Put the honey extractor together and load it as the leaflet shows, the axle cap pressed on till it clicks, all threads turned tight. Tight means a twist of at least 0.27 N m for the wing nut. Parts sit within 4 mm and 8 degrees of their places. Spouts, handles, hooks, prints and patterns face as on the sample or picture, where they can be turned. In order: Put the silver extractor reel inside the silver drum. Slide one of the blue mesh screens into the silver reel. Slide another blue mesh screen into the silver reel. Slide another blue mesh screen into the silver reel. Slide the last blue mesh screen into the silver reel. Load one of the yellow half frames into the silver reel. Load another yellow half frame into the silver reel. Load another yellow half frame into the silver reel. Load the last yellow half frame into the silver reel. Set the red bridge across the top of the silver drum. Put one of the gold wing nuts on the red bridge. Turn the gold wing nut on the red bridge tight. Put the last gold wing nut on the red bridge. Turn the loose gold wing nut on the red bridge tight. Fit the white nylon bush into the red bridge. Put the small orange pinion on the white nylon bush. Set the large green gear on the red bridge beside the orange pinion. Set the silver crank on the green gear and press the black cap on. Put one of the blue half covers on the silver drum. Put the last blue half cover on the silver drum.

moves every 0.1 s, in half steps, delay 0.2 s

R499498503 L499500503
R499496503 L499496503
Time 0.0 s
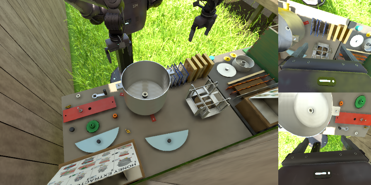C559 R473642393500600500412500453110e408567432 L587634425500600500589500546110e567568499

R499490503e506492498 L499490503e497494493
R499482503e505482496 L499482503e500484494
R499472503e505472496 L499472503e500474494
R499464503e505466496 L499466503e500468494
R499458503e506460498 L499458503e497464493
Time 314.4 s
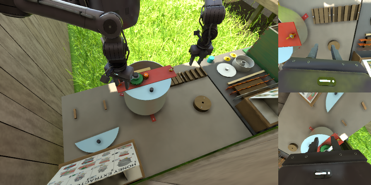C559 R480635340500600499407500537041e409546358 L583658396500600500599500515043e588567467

R463542472504540499500
R456550466503552497500
R453554463503558497500
R453554463503560497500
R457554463502560495500
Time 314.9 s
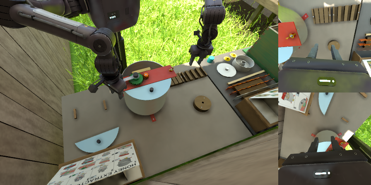C559 R472646333502600502425500567041e404553356 L583658396500600500599500515043e587567467

R461552466502560495500
R461550468502560495500
R463548467501560493500
R464550469500560494500
R464550469500560494500e478542500
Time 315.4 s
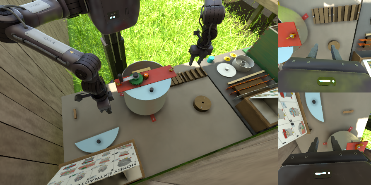C559 R461661323508600502475500597041e394564354 L583658396500600500599500515043e587567467

R466548468500560494500e481540501
R466548468498560494500e486536501
R467550470496560495500e484536502
R467552470496560495500e492534501
R467554470498560494500
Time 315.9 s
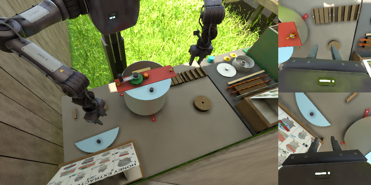C559 R451675313513599496533500594041e386575355 L583658396500600500599500515043e587567467

R467554470496560495500
R467554472494560496500
R468558474494560496500
R469562476495560498500
R470566478495560498500
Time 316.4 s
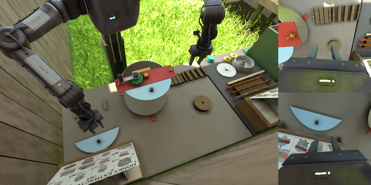C559 R442691304511598485580500560041e383584356 L583658396500600500599500515043e587567467

R473570481495560498500
R476572484493560499500
R483570490493554499500
R488564496496544500500e542542496
R494546500497532499500e539530495
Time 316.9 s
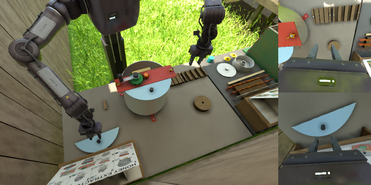C559 R434711298501597476600500507041e388595354 L583658396500600500599500515043e587567467

R498528501497520499500e527522498
R499512503498508501500
hold
hold
hold
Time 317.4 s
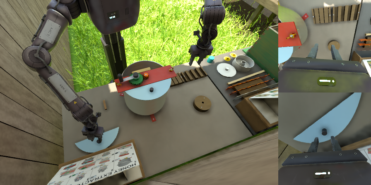C559 R433721298496597475599500485041e395602354 L583658396500600500599500515043e587567467

hold
hold
hold
R500496500
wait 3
R499496503502518499500
R497492503504536499500
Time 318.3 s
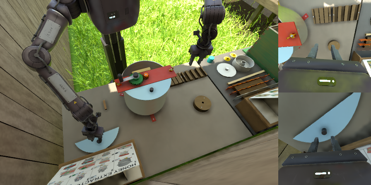C559 R433720298496597474599500485041e395602354 L583658396500600500599500515043e587567467

R498492505506548498500
R499492507507556497500
R499492507507558497500
R499492507506558498500
R497492508505560496500
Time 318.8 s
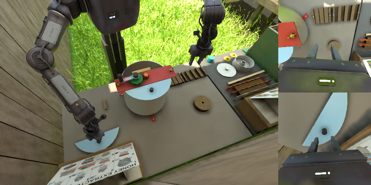C559 R433719298490598482585499447041e398605354 L583658396500600500599500515043e587567467

R498492505504560494500
R497494503504558494500
R499498503504558494500
R500500500503560492500
R501504502501558493500
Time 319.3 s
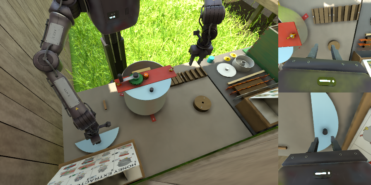C559 R433717299488599494543500410041e403608354 L583658396500600500599500515043e587567467

R499504503501558493500
R499504503499558492500
R499504503499558492500
R499504503500560494500
R501506504498560494500
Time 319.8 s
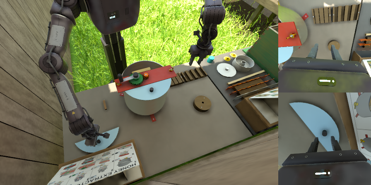C559 R433719299494600501487500401041e406612355 L583658396500600500599500515043e587567467

R501506502495556493500
R499504503498544494500
R499502503499530496500
R501500502497514499500
hold
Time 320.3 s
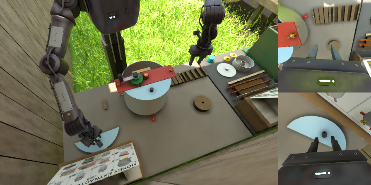C559 R433721298500600501441500420041e405616357 L583658396500600500599500515043e587567467

R501498504500500500500
R500498504
R500500504
R499514503
R500530504499500498500
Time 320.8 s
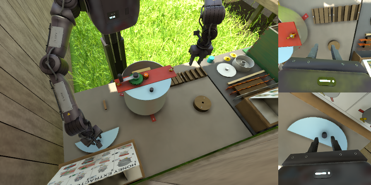C559 R433721298500600500437500422041e404616357 L583658396500600500599500515043e587567467

R500536504
R498538505500500500500
R499532507
R500520504
R499506503e547504505
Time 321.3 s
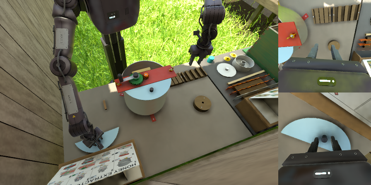C559 R433730298500600500437500422041e413620358 L583658396500600500599500515043e587567467

hold
hold
hold
hold
R499496507
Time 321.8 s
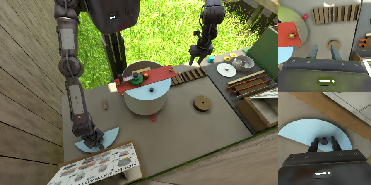C559 R434733298500600500438500422041e421621359 L583658396500600500599500515043e587567467

R499496507500500500460
hold
hold
hold
hold
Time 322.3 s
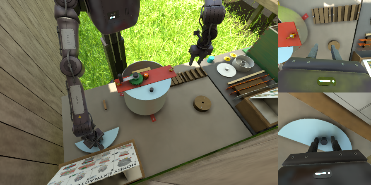C559 R433733298500600500437500422041e422621359 L583658396500600500599500515043e587567467

hold
hold
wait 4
R498478512
R498456512
R494436511
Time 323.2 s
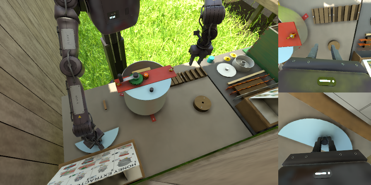C559 R433733298500600500437500422021e422621359 L583658396500600500599500515043e587567467

R499418518
R501402523500496500500
R505398528500488500500
R508398531500476500500
R510398537502464499500
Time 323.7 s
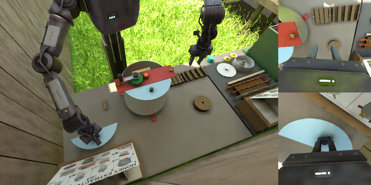C559 R433715302500600500438500421021e396613357 L583658396500600500599500515043e587567467

R514400540502456499500e469452497
R515404543502452499500e474440495
R519406548500450500500e481438495
R521408554501448502500e489434494
R523410558503446501500e490434497
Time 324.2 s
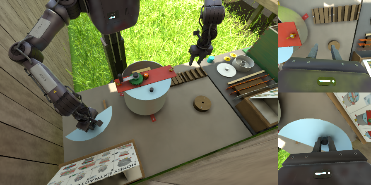C559 R436687311500600499469500405021e382599358 L583658396500600500599500515043e587567467

R526414559502444499500e495442498
R529418562500444500500e501440497 Le499500492
R533420567500442500500e512434497
R536424569502440499500e516432498
R538428573503440501500e518434497
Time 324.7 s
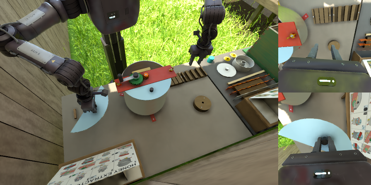C559 R443663327500600499520499402021e378582359 L583658396500600500599500515043e587567467

R539432575501440502500e529432497
R541440576500440500500e530432501
R546446578500440500500e538424504
R550450581502440499500e549416509
R553456584502440499500e555420513
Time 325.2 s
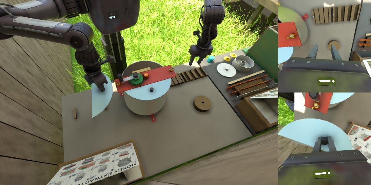C559 R453645346500600499570500429021e382563359 L583658396500600500599500515043e587567467

R556464585500440500500e561440506
R557474585500440500500e567458501
R560482586502442499500e575466498
R562492585502444499500e584472499
R566502584502444499500e594480499
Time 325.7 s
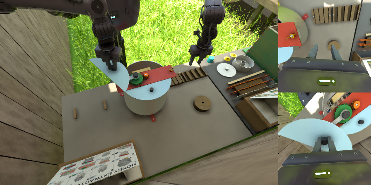C559 R468634369500600499598500479021e397545362 L583658396500600500599500515043e587567467

R567514581502444499500e600488503
R567528577501446497500e604502502
R563540572501448497500e608518502
R560552564499450498500e609524508
R554566554499452498500e600528514
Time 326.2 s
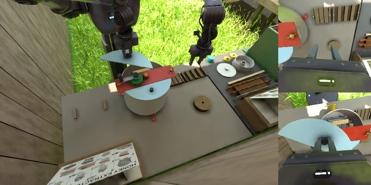C559 R484636389499600500596501527021e423540362 L583658396500600500599500515043e587567467

R543574539502456499500e586534515
R530572527502464499500
R514560514499474498500
R504544505499482498500
R498528501
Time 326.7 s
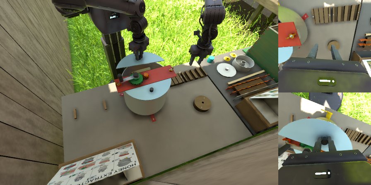C559 R500655405499600500572500569021e449548366 L584658396500600500599500515043e587567467

R498516501
hold
hold
hold
hold
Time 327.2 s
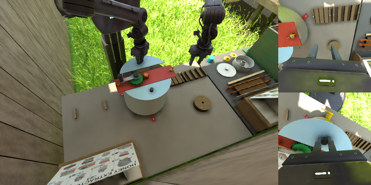C559 R501663405500600500566500575021e454552366 L583658396500600500599500515043e587567467

hold
hold
R496500500
R494500500
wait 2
R498498501
R500500500
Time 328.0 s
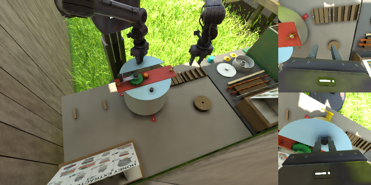C559 R501663405500600500567500575021e453552366 L583658396500600500599500515043e587567467

R500506500
R500508500
R498508501
R498510501499500498500
R498510501
R496508500
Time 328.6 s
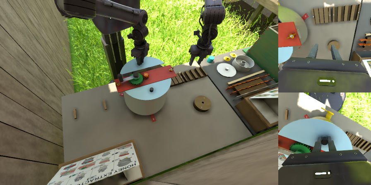C559 R501665405500600500566500575021e454553366 L583658396500600500599500515043e587567467

R496508501
R498508501
R498510501
R496510501
R496508501
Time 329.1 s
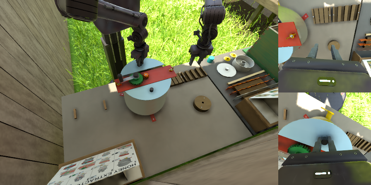C559 R501668405500600500566500575021e455555365 L583658396500600500599500515043e587567467

R498508501
R496508501
R496506501
hold
hold
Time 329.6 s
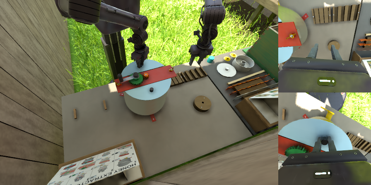C559 R501671405500600500566500575021e457557365 L583658396500600500599500515043e587567467

R498500501500500500522
hold
hold
hold
R497500503
hold
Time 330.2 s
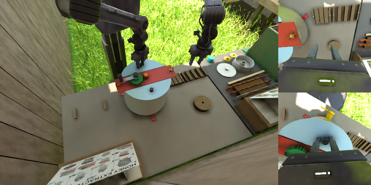C559 R501672405500600500566500575039e457558365 L583658396500600500599500515043e587567467

hold
hold
R496480501
R496458501e484470502
R498438501e478460504
R498428501e471458503
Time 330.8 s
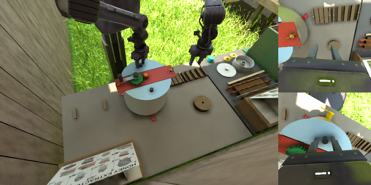C559 R501669405500600500566500575043e456557365 L583658396500600500599500515043e587567467

R496424501e467458504
R496424501e468460506
R498428501e470464506
R498434501e473470507
R496452501e481478506
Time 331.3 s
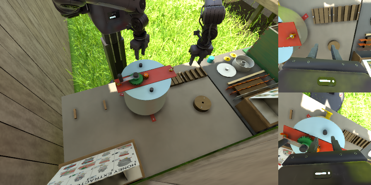C559 R501649405500600500566500575043e448545367 L583658396500600500599500515043e587567467

R496470501
R498484501
hold
hold
hold
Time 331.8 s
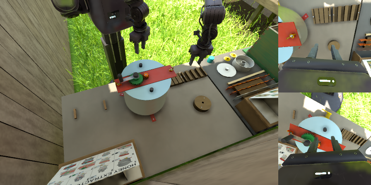C559 R501639405500600500566500575043e443539368 L583658396500600500599500515043e587567467

hold
hold
hold
hold
hold
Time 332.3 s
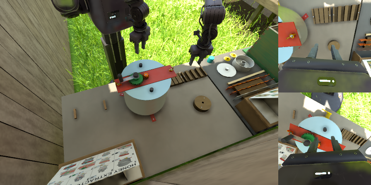C559 R501639405500600500566500575043e443539368 L583658396500600500599500515043e587567467

hold
hold
hold
hold
hold
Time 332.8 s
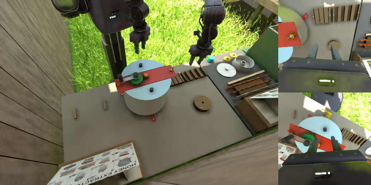C559 R501639405500600500566500575043e443539368 L583658396500600500599500515043e587567467

done
